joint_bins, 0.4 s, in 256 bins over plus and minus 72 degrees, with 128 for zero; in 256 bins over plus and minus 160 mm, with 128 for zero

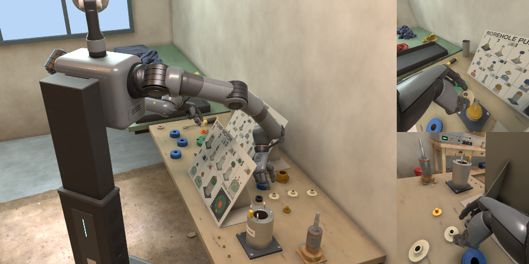R joints 48 66 -102 49 -81 76 14, 351 -580 850, -1 -43 -90, -98 19 -8, 24, tips 17 18 124, 26 74 125, 6 44 75, -13 40 67. L joints 46 17 -77 92 7 -67 125, 525 -166 985, 8 -54 -84, -94 -32 12, 10, tips 15 -28 123, 25 -65 125, 6 -45 64, -14 -42 57. Torso joints 816. Base. Camera -1019 -917 1857, 79 39 -48, 43 -90 -2

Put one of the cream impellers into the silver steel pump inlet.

128 128 128 128 128 128 128 62 128 128 128 128 128 128 128 128 128 128 128 128 128 124 128 124 127 126 130 0 128 128 128 128 128 128 128 128 128 128 128 128 128 128 128 128
